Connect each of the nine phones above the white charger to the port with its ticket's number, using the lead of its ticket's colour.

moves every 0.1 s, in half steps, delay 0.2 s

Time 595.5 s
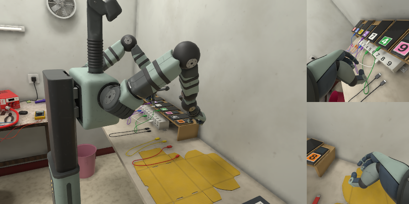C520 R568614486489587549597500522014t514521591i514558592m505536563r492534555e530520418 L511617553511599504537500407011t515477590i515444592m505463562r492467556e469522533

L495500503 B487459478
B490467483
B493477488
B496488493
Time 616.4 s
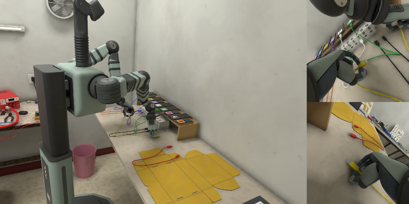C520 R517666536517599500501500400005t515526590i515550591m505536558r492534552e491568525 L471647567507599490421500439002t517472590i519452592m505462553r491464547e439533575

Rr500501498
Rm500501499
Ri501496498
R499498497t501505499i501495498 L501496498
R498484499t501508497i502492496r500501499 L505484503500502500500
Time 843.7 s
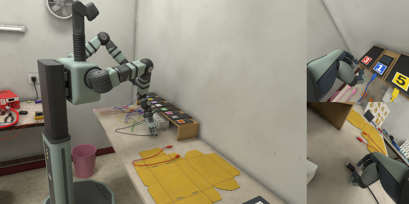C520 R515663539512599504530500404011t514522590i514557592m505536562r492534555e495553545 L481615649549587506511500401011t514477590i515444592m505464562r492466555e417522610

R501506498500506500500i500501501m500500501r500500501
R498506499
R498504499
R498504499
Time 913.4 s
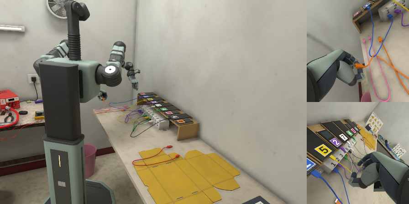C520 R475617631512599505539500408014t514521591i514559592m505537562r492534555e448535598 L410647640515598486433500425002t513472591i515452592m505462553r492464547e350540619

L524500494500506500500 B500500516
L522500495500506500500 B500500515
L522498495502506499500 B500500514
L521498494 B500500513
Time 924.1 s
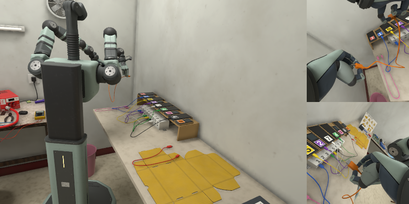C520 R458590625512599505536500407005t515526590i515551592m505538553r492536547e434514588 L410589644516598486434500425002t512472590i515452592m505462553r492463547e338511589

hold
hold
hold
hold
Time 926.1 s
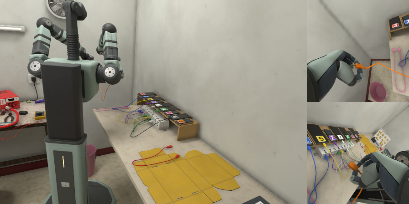C520 R446593620509599509569500428005t515526590i515551592m505538553r492536547e434508580 L392592649520598493466500406002t512472590i515452592m505462553r492463547e332507584

R465506481500466500500 L441508512503462501500
R467506483500466500500e495496489 L443510511500464500500
R467508483498466501500e501498497 L443508513500464500500
R470508484498468501500e499498496 L443508513501464502500e498504507
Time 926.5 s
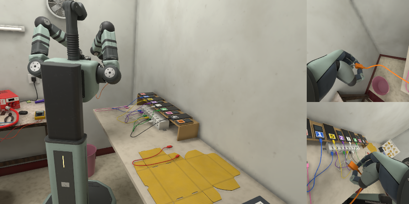C520 R437595616506599511588500452005t515526590i515551592m505538553r492536547e431506575 L378594652521598500498500400002t512472590i515452592m505462553r492463547e331506582

R484504490500482500500 L449508511501468502500
R496500495 L459506509500472500500
R499498498501500502500 L478502503500484500500
L494500500
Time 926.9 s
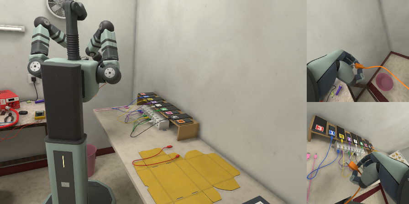C520 R431597613504599512596500471005t515526590i515551592m505538553r492536547e431505574 L365597656520598505524500403002t512472590i515452592m505462553r492463547e330507583

hold
hold
hold
hold
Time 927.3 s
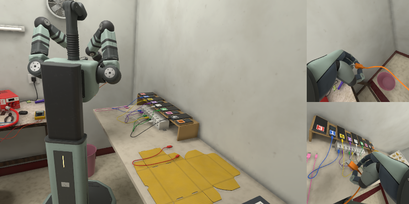C520 R431597613503599512596500471005t515526590i515551592m505538553r492536547e432505574 L362597657520598506530500405002t512472590i515452592m505462553r492463547e330507583

R503500497
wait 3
B500500498
B500500490
B500500479
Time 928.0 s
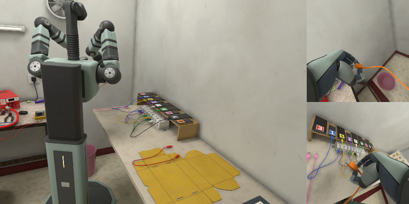C520 R431597613503599512596500471005t515526590i515551592m505538553r492536547e432505574 L362597657520598506530500405002t512472590i515452592m505462553r492463547e330507583

L503498497 B500500468
B501499458
B501499449
B501499441
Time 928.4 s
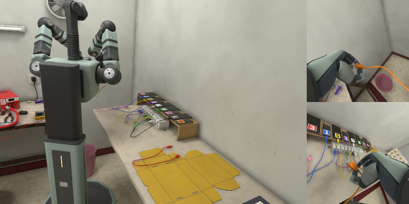C520 R436597611504599511594500466005t515526590i515551592m505538553r492536547e435505572 L369597658520598505525500403002t512472590i515452592m505462553r492463547e333507587

B500499434
B500499429
B501499426
B501499423
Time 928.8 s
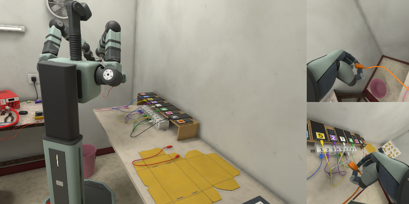C520 R454597600506599510585500447005t515526590i515551592m505538553r492536547e443505564 L398597660521598501505500400002t512472590i515452592m505462553r492463547e346507596

B501499422
B501499423
B501499426
B500499430
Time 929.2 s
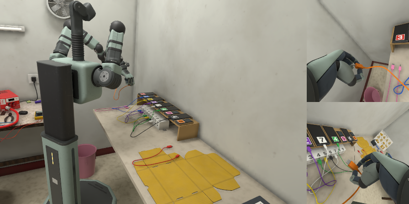C520 R470597584508599509570500429005t515526590i515551592m505538553r492536547e451505551 L430597655520598496481500402002t512472590i515452592m505462553r492463547e364507605

B500499435
B501499442
B501500451
B500500460
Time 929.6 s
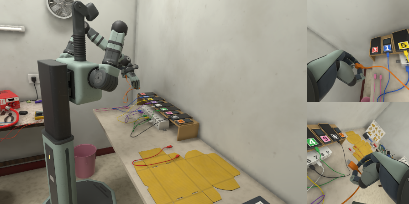C520 R482597566510599507554500416005t515526590i515551592m505538553r492536547e456505538 L457597644519598492461500408002t512472590i515452592m505462553r492463547e383507609

B500500469
B500500480
B500500491
hold
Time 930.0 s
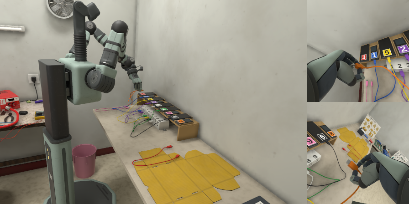C520 R486597556511599506544500410005t515526590i515551592m505538553r492536547e457505530 L471597636518598490450500413002t512472590i515452592m505462553r492463547e394507610

hold
hold
hold
hold
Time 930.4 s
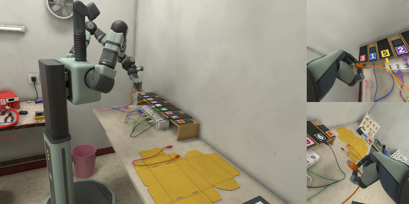C520 R486597555511599506543500410005t515526590i515551592m505538553r492536547e457505529 L472597636518598489450500414002t512472590i515452592m505462553r492463547e396507610

R498516499t501506498 L513498491t501493497
R498534504t501508497i501492496 L529498485t501492496i502509495
R499554511499500502500 L549500481m500500499
R501572516498502504500 L565500475
R501586516496504503500i502491496 L578500470
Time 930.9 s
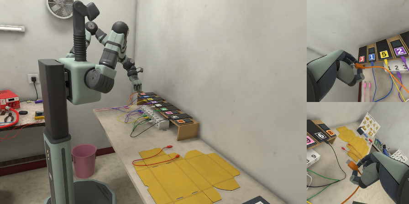C520 R486600556511599505543500410005t515526590i515551592m505538553r492536547e459507531 L475597634518598489450500413002t512472590i515452592m505462553r492463547e398507609

R501594516496504503500 L581500467
R501598516498504504500 L575498467
R502598514498502504500e541586554 L566498471
R505598513498502504500t501510496i501490495e551598546 L553498476
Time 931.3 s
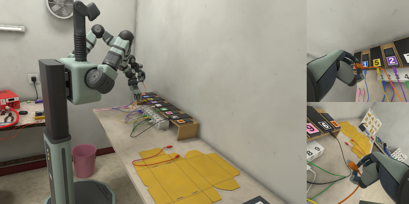C520 R486619560508600503541499409005t515526590i515550592m505538553r492536547e465518544 L491597629518598489450500413002t512472590i516452592m505462552r492463547e411512604

R510598511496504503500t501509496i501491495e546602539 L539498483
R523594508496502503500t501508497e539602529 L519498491
R533588509498500504500t501510495i502490494e531592519 L504500495
R548572507t501512494i502488493
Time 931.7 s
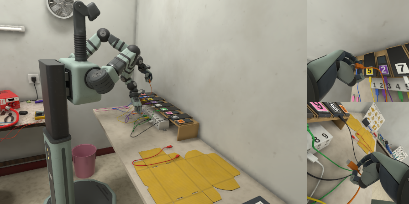C520 R488641563505600500538498408005t515526590i515550592m505538553r492536547e475539554 L504597624518598490450500413002t512472590i516452592m505462552r492463547e420517599

R559550506t502514493i503487492
R558530507t501515493i503485491
R551516508t502517491i504484489
R537506506t501516492i503485490
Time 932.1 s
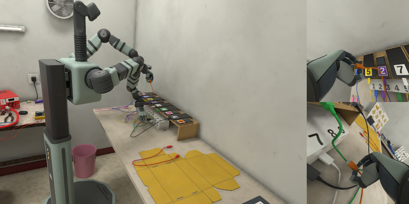C520 R498658565504600499538498408005t515526590i515550592m505538553r492536547e480555557 L504597624518598490450500413002t512472590i516452592m505462552r492463547e421517598

R522502504t501511495i502489494m500500499
R510500502t501508497i502492496
R502498501t500509496i501491495
hold
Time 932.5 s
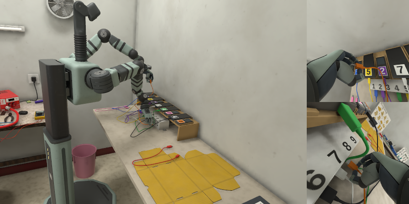C520 R507660567504600499538498408005t515526590i516550592m505538553r492536547e481559557 L505597624518598490450500414002t512472590i516452592m505462552r492463547e421517598

L498498499
hold
hold
hold
